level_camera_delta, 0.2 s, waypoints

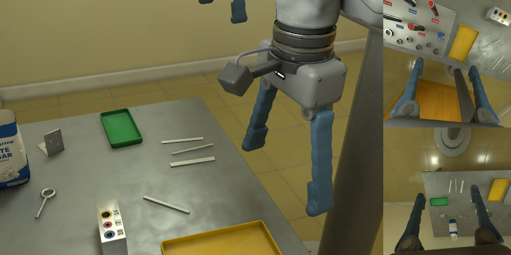R 62 283 892, 0 100 0, 44 0 -90, 124. L 116 345 431, 0 100 0, -44 0 90, 124. Camera 588, 0 55 84, 100 0 0

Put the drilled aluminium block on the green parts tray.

L498500500500499500494
